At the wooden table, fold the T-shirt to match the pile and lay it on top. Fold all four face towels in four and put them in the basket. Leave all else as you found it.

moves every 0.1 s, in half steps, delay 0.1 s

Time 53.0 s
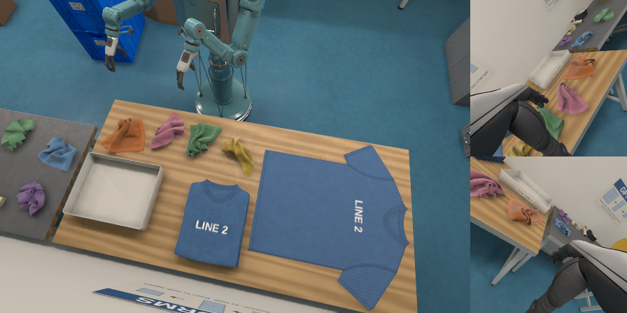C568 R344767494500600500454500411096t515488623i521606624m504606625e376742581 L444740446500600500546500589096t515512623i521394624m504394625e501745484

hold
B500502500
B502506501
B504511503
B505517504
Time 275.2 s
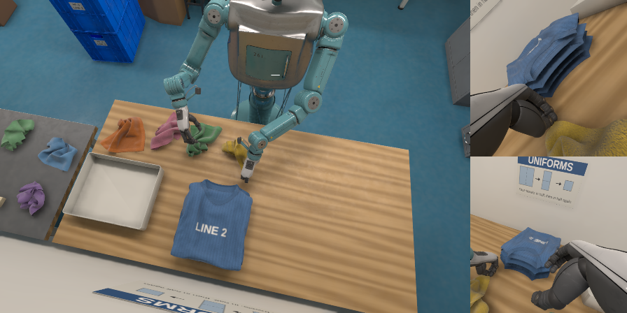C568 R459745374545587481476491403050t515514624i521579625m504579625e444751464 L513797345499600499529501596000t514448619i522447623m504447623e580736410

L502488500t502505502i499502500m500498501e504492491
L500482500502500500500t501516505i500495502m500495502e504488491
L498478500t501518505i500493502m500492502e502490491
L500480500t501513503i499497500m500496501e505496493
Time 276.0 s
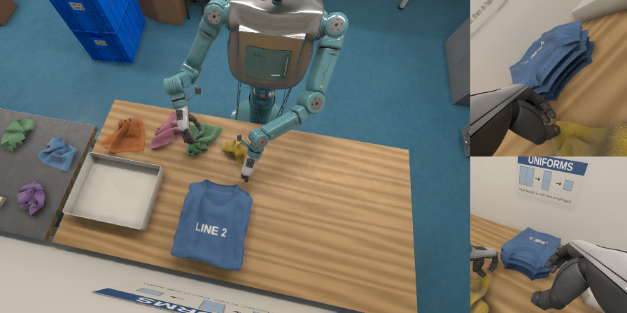C568 R459745374545587481476491403050t515514624i521579625m504579625e444751464 L514791345500600500529500596015t515468624i521438625m504438625e582734408

L504492511t500507500i500493500m500492500
L504496507t500511500i500489500m500489500
hold
L500500502
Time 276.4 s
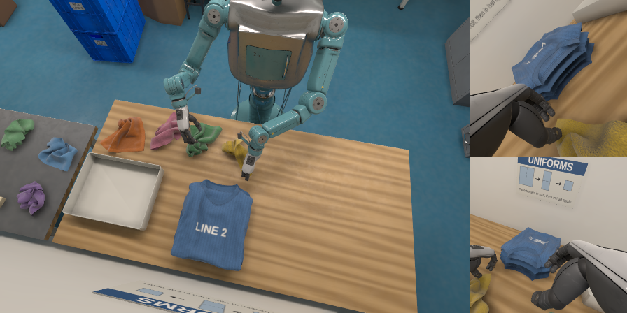C568 R459745374545587481476491403050t515514624i521579625m504579625e444751464 L515789347501600500528500596028t515475624i521432625m504431625e584735408

hold
hold
L501504504504500499500
L500508508506498499500
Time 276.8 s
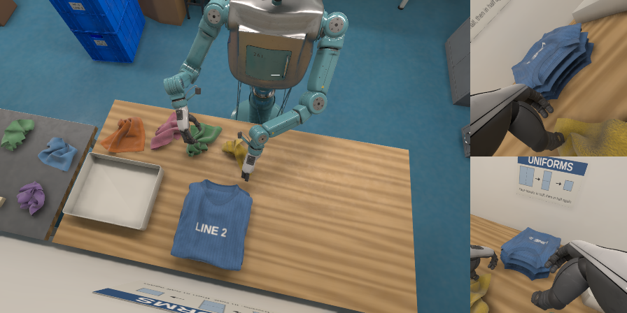C568 R459745374545587481476491403050t515514624i521579625m504579625e444751464 L515789348501600500528500596041t515481624i521425625m504425625e585735408

L498510511506496499500
L498512511506496499500t500499500
L500510510508496498500i500501500m500501500
L500510510508496498500
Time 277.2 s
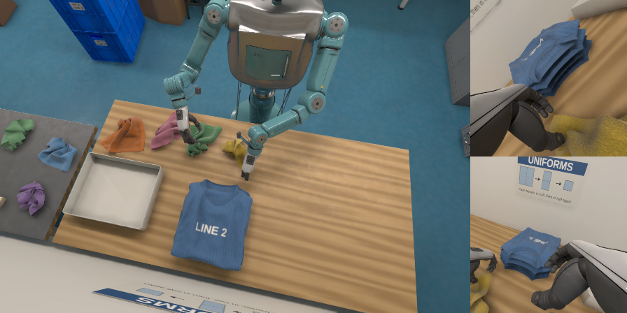C568 R459745374545587481476491403050t515514624i521579625m504579625e444751464 L515791350502600505526495596041t515481624i521425625m504425625e583735409

hold
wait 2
L500500500
L500502500
L500506500
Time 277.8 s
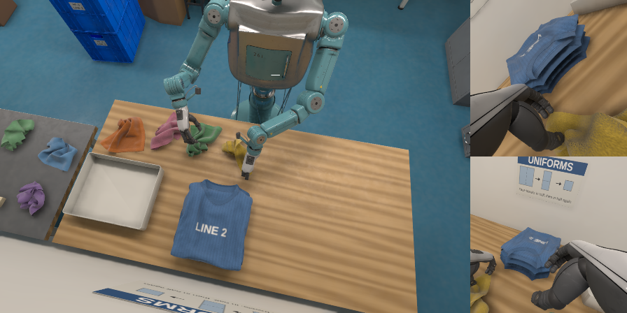C568 R459745374545587481476491403050t515514624i521579625m504579625e444751464 L515792351502600508524492597039t515480624i521426625m504426625e582736409

L500510500
L500512500
L500512500
L500510500
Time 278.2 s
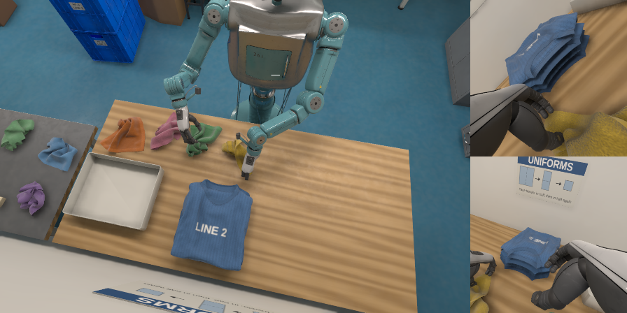C568 R459745374545587481476491403050t515514624i521579625m504579625e444751464 L515794351502600508525492597039t515480624i521426625m504426625e582736410

L500510500
L500512500
L500512500500498500500t500501500
L500500500500500500500
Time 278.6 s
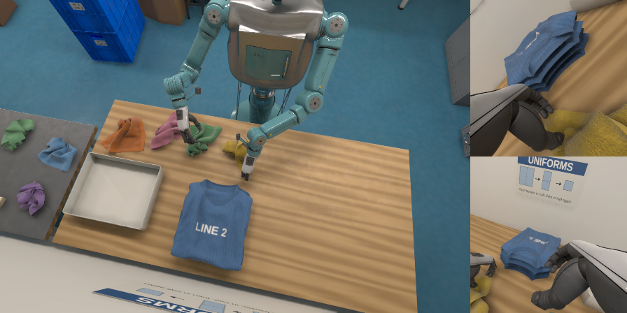C568 R459745374545587481476491403050t515514624i521579625m504579625e444751464 L514796351502600508525492597039t515480624i521426625m504426625e581736410

hold
Li500498501m500499501
hold
hold
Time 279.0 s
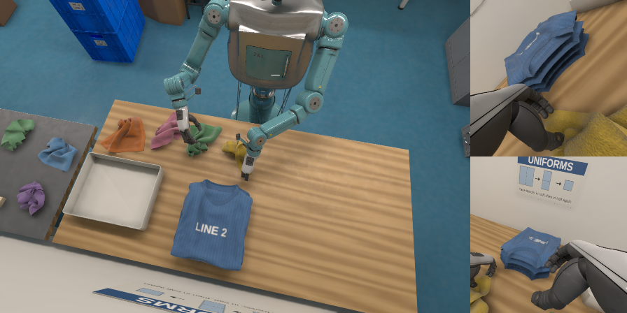C568 R459745374545587481476491403050t515514624i521579625m504579625e444751464 L514796351502600508525492597039t515481624i521426625m504426625e581736410

Li500499500
Lt501500501
Lm499499500
L502502500500498500500
L502504500
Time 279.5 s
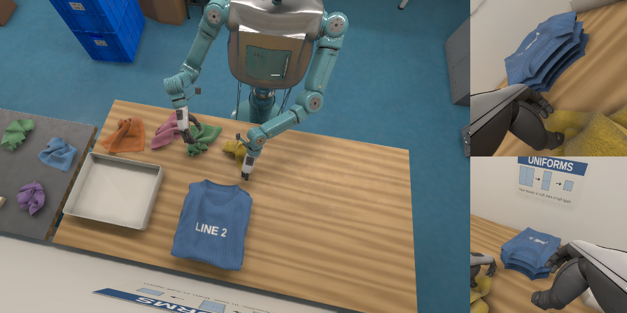C568 R459745374545587481476491403050t515514624i521579625m504579625e444751464 L514795351502600507525492597040t515481625i521426626m504426626e581736410

Lm500499500
L502506502
Lt500497500i500501500m501500500
Lt500492498i500505499m500503499
Lt501486497i500509498m500505499
L500508500t501486497i500509498m500505499
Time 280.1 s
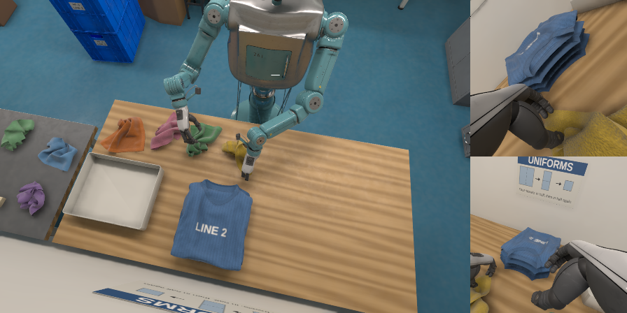C568 R459745374545587481476491403050t515514624i521579625m504579625e444751464 L514796351502600507524493597037t515479625i521426626m504426625e581736410

Lt500492498
Lt500499500i500501500
L502506502t500503501i500499501
Lt500504501m500500501
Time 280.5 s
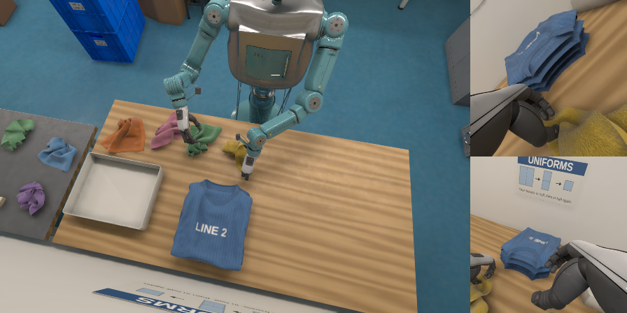C568 R459745374545587481476491403050t515514624i521579625m504579625e444751464 L514796351502600507524493597019t516467622i521435624m504431624e581736410

Lt500504501i500498501
L502508502
hold
Lt500503501
Lt499503501i500499501m500502501
Lt500498500i500501500m500501500
Lt501487497i500507498m500504499
Lt502480494i499511497m500506498
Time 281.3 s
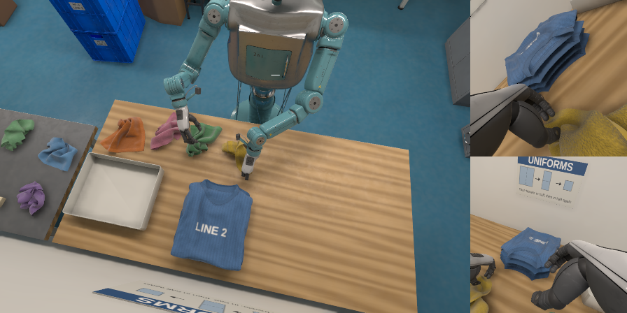C568 R459745374545587481476491403050t515514624i521579625m504579625e444751464 L514796351502600507524493597022t515471624i521435625m504432625e581737410

Lt502477492i499514496m500507498
Lt502479491i499514495m500508498
L502506500t502484494i500511497m500505499
L502508500t501488496i500508498
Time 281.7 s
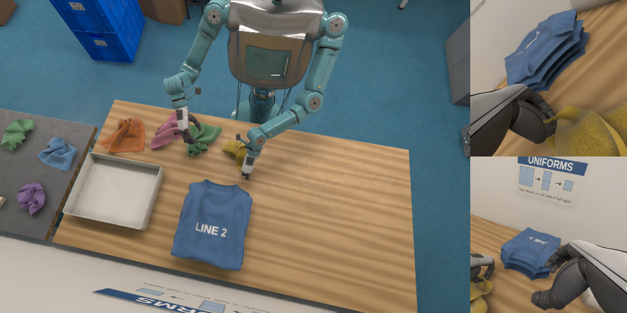C568 R459745374545587481476491403050t515514624i521579625m504579625e444751464 L514797351502600507524493597004t516459621i520442623m504438623e581737411

Lt500493498i500506499m500502500
Lt500496499i500504499
Lt500499500i500502500m500501501
Lt499500500i500501500
Lt500495499i500504499m500502500
Lt501485495i499510497m501505499
Lt503475488i499517493m501508497
Lt504468482i499522489m501511495
L502508502t504468482i499523489m500512495
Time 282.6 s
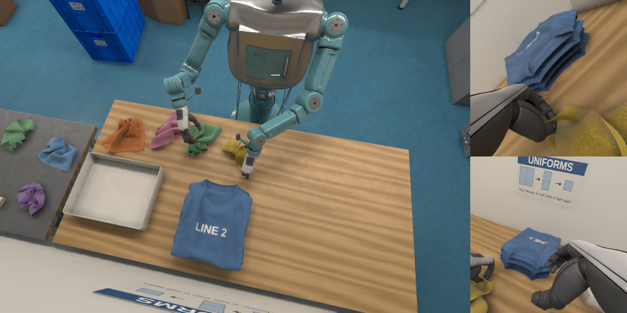C568 R459745374545587481476491403050t515514624i521579625m504579625e444751464 L514796351502600507524493597002t516459622i520443624m505441624e581737411

Lt504468482
hold
Lt504467481i498524488m501512495
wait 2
L500510502i497525488m500512494
Lt503466481
hold
Lm501513494
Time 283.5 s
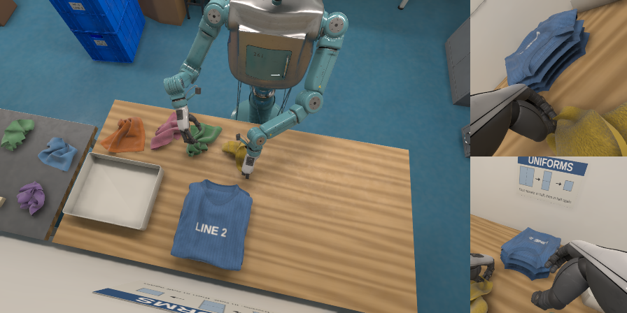C568 R459745374545587481476491403050t515514624i521579625m504579625e444751464 L514796351502600507524493597001t517459622i522443625m504442624e581737411

hold
L500508502
R500500498500500498500 L500500502500500500500
R500500500499500496500 L502490502i497526487
R500502500499500494500 L502476502496500501500t503465480
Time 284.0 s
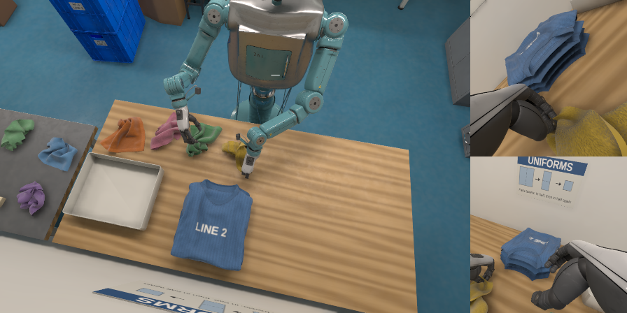C568 R459745374546587480476491403050t515514624i521579625m504579625e444751464 L514796351502600507524493597001t517459623i522443625m505442625e581737410

R500500502499500494500 L502462502
R502500502499500494500 L503456504496500501500
R503500504499500494500 L504454501496500501500
R503502504498500492500 L504452501494500501500m500513494
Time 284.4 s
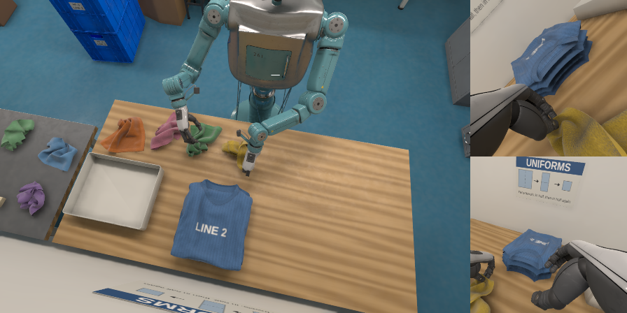C568 R460745375549585480476491403050t515514624i521579625m504579625e444752464 L515788352501600504524496597001t517459623i522443625m505442625e585737409

R503502504498500492500 L507448503494500501500
R505502503500500492500 L509446502494500501500
R507502505500500490500 L509444502492500502500
R507504505498500488500 L513440504488498502500e524488489
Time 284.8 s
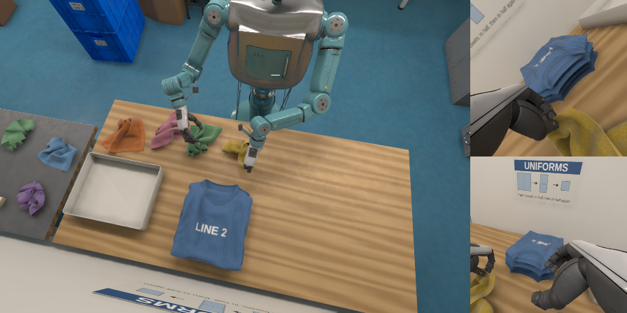C568 R461745375554581479475492403050t515514624i521579625m504579625e445753465 L517777352500600499524501597001t517459623i522443625m506443625e589736408

R509506506497500486500 L515436505486498503500e528488488
R512510508497500486500 L519434504488498502500
R512510508498500488500 L523432504488498502500i497527486
R514512509498500488500 L525428505488498502500
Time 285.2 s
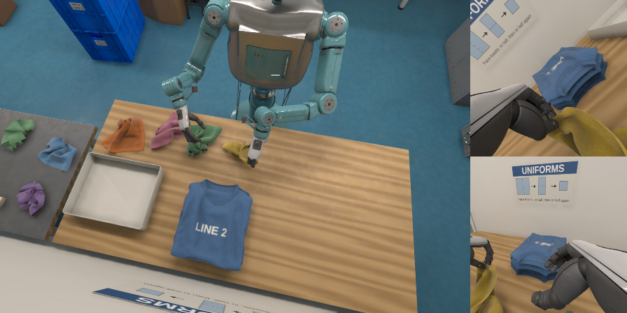C568 R463746377562575478474493404050t515514624i521579625m504579625e448755468 L520763352498599490522511597001t517458623i522443625m506442625e594734406

R516512509497500486500 L529426504488498502500
R516512509497500486500 L529426502486498503500
R516512507497500486500 L529428500486498503500e526478487
R518512507497500486500 L529428500488496502500e524474485
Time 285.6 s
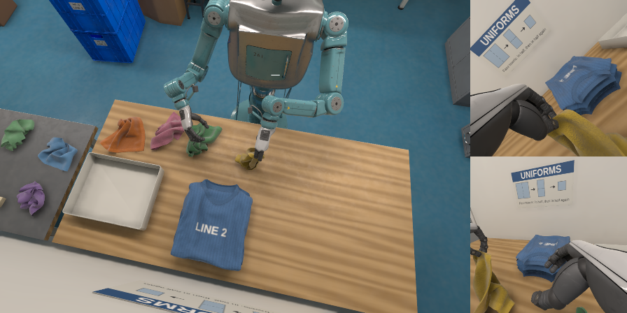C568 R466748379569569476474493404050t515514624i521579625m504579625e452758472 L526747353495598480521521596001t517458623i522442625m506442625e600731404

R518510507498500488500 L529430500488498502500m499514493
R515508505498500488500 L528432498488498502500
R515508503498500488500 L528434497488498502500
R515508503498500490500 L526434495488500502500t504465480
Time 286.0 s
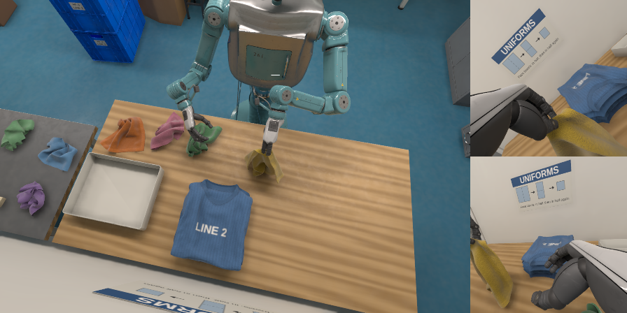C568 R470750380575562475473494404050t515514624i521579625m504579625e456760475 L532732352494596471518530594001t517458623i522442625m504442625e605726401

R515506503498500490500 L526436497488500502500
R517506503498500490500 L528438497488500502500
R517508503498500490500 L528438497488500500500
R516506501498500490500 L529438494488500500500i497528486e520470490
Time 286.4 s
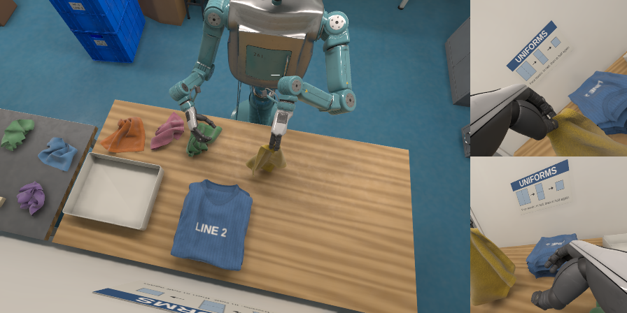C568 R474751380579556474473494404050t515514624i521579625m504579625e459762477 L538719351492592463518538591000t517457623i522442626m503442625e608722399

R516504501498500490500e502504510 L529438494488498502500e523470491
R516506501498500492500e496502513 L529440494488500502500
R516506501498500492500e498500513 L528442497488500502500t504465479
R514504499498500492500 L526448497490500502500i497529485
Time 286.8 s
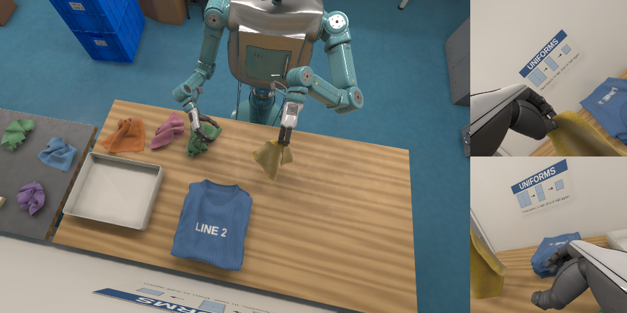C568 R477752381582550474472495404050t515514624i521579625m504579625e461763479 L544705350491589455517546587000t517457623i522442626m503442625e613716398

R512502500498500492500 L524456495492500502500
R510502500499500494500 L518468497494500501500
R508502498499500496500 L512478498494500501500
hold
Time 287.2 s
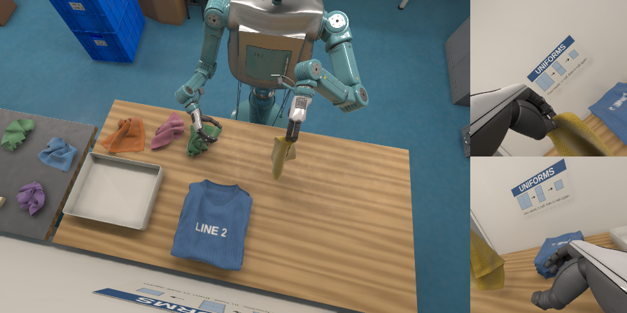C568 R480753380585546473472495404050t515514624i521579625m504579625e462763480 L548697349490586450517551584000t517457623i521442626m503442625e616712397

hold
hold
hold
hold
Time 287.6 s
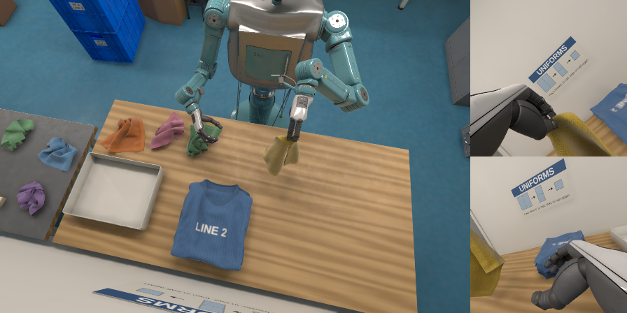C568 R480753380585545473472495404050t515514624i521579625m504579625e463763480 L549696349490585449517552584000t517457623i521442626m503442625e617712397

hold
hold
hold
hold
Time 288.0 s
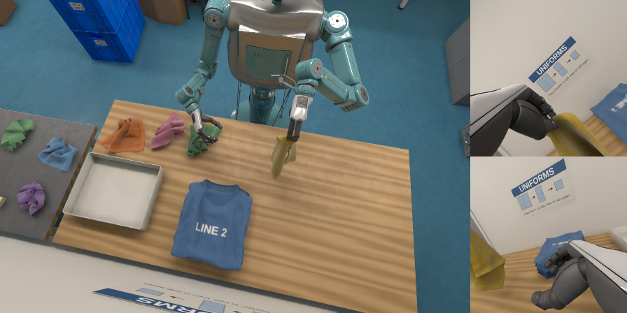C568 R480753380585545473472495404050t515514624i521579625m504579625e463763480 L549696349490585449517552584000t517457623i521442626m503442625e617712397

hold
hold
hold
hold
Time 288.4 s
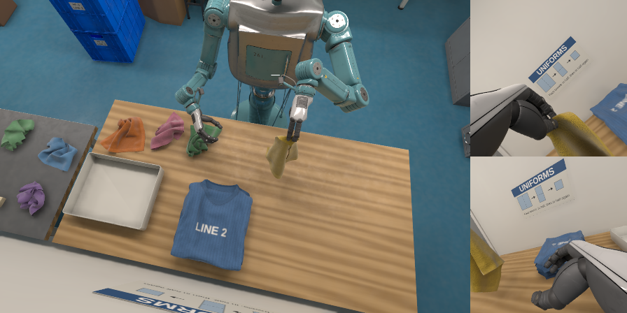C568 R480753380585545473472495404050t515514624i521579625m504579625e463763480 L549696349490585449517552584000t517457623i521442626m503442625e617712397

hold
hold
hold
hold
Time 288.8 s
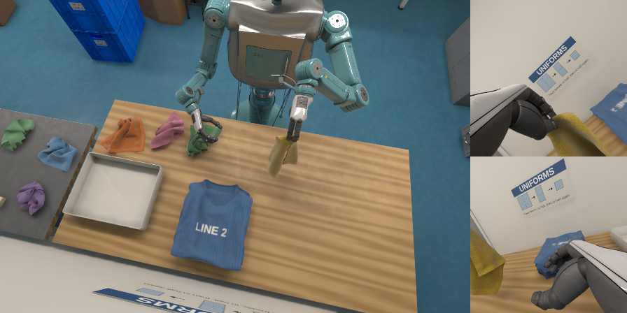C568 R480753380585545473472495404050t515514624i521579625m504579625e463763480 L549696349490585449517552584000t517457623i521442626m503442625e617712397

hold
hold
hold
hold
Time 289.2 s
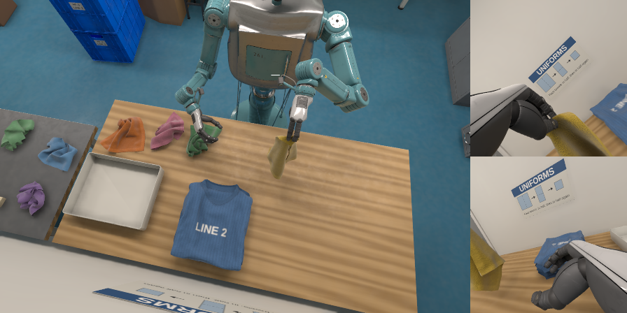C568 R480753380585545473472495404050t515514624i521579625m504579625e463763480 L549696349490585449517552584000t517457623i521442626m503442625e617712397

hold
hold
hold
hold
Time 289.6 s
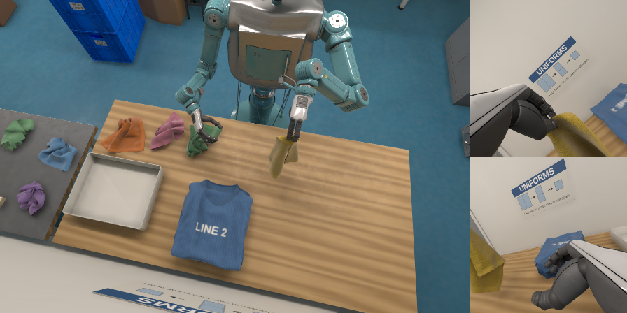C568 R480753380585545473472495404050t515514624i521579625m504579625e463763480 L549696349490585449517552584000t517457623i521442626m503442625e617712397

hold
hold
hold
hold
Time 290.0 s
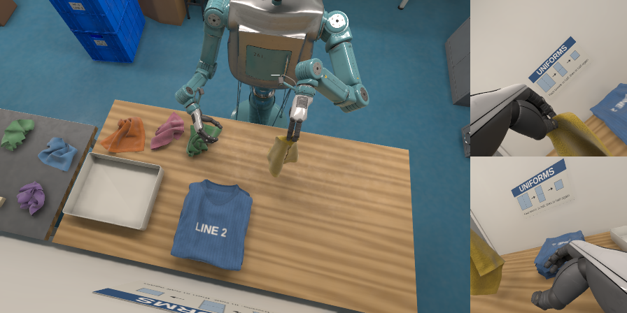C568 R480753380585545473472495404050t515514624i521579625m504579625e463763480 L549696349490585449517552584000t517457623i521442626m503442625e617712397

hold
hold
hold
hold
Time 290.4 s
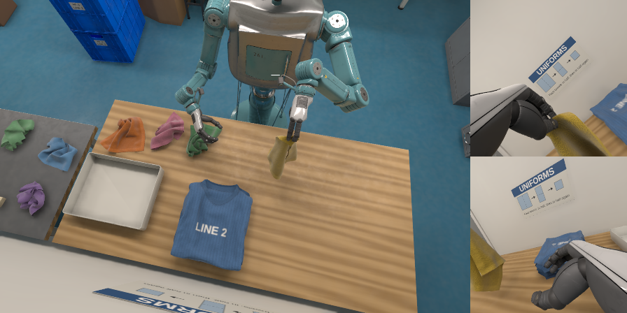C568 R480753380585545473472495404050t515514624i521579625m504579625e463763480 L549696349490585449517552584000t517457623i521442626m503442625e617712397

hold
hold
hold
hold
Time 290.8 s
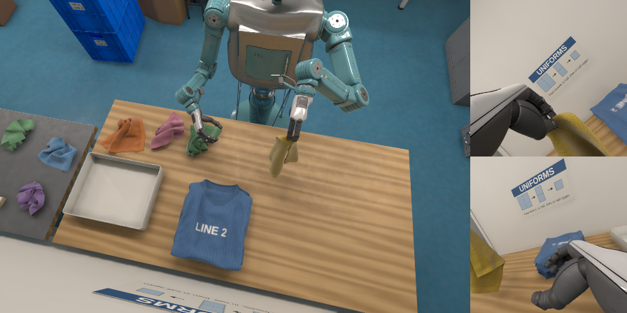C568 R480753380585545473472495404050t515514624i521579625m504579625e463763480 L549696349490585449517552584000t517457623i521442626m503442625e617712397

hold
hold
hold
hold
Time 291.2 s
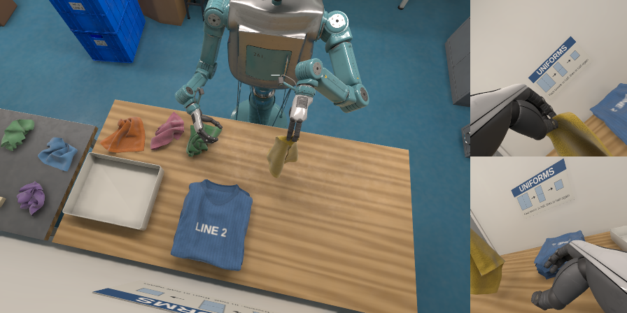C568 R480753380585545473472495404050t515514624i521579625m504579625e463763480 L549696349490585449517552584000t517457623i521442626m503442625e617712397

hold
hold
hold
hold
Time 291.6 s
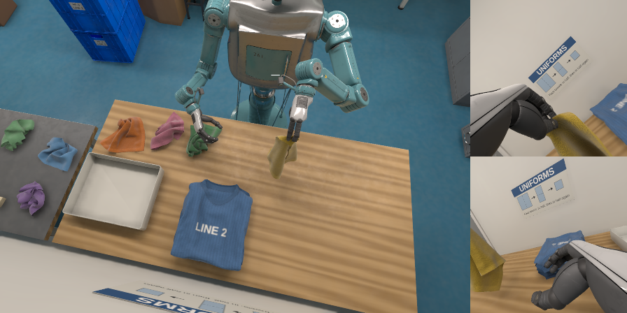C568 R480753380585545473472495404050t515514624i521579625m504579625e463763480 L549696349490585449517552584000t517457623i521442626m503442625e617712397

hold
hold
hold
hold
